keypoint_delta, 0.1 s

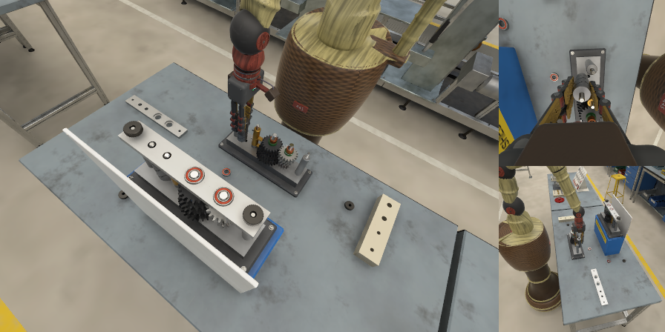R 21 525 465, 0 100 0, 58 0 81, 32. Base. Camera 675, 7 86 51, 100 -8 0

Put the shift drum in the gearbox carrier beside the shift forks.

R506501506519499527481499474 B500500500
